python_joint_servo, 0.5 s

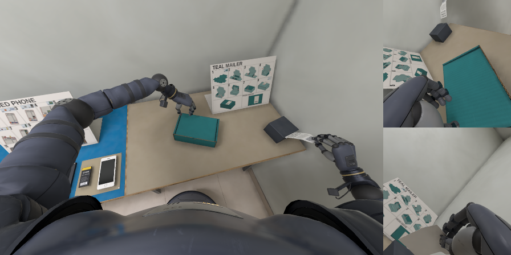R joints -44 43 32 89 -3 47 47, 385 -535 1007, 86 13 -49, 45 23 86, 0, tips 15 43 123, 21 54 125, 5 54 125, -13 48 121, -27 52 109. L joints 69 27 -85 73 101 -54 -50, 569 42 952, -1 1 -100, -8 100 1, 37, tips 15 -21 124, 21 -72 126, 4 -72 126, -12 -73 122, -27 -75 109. Torso joints 810. Base. Head 1 57. Camera 120 1 1508, 54 1 -84, 2 -100 0
right.servo_j([-0.760, 0.745, 0.567, 1.546, -0.059, 0.828, 0.823])
right.gripper.move(0.000)
right.move_thumb(0.015, 0.043, 0.123)
right.move_index(0.021, 0.054, 0.125)
right.move_middle(0.005, 0.054, 0.125)
right.move_ring(-0.013, 0.048, 0.121)
right.move_little(-0.027, 0.052, 0.109)
left.servo_j([1.208, 0.469, -1.480, 1.278, 1.766, -0.942, -0.867])
left.gripper.move(0.037)
left.move_thumb(0.015, -0.021, 0.124)
left.move_index(0.021, -0.072, 0.126)
left.move_middle(0.004, -0.072, 0.126)
left.move_ring(-0.012, -0.073, 0.122)
left.move_little(-0.027, -0.075, 0.109)
torso.move(0.810)
base.move(0.000, 0.000, 0.000)
head.move(0.019, 1.000)

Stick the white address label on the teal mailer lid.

right.servo_j([-0.758, 0.577, 0.505, 1.865, -0.097, 0.529, 0.712])
right.move_thumb(0.017, 0.052, 0.120)
right.move_index(0.020, 0.049, 0.122)
right.move_middle(0.005, 0.051, 0.123)
right.move_ring(-0.012, 0.049, 0.121)
left.servo_j([1.209, 0.467, -1.482, 1.278, 1.763, -0.941, -0.863])
left.gripper.move(0.036)
left.move_thumb(0.015, -0.021, 0.125)
head.move(0.016, 0.998)
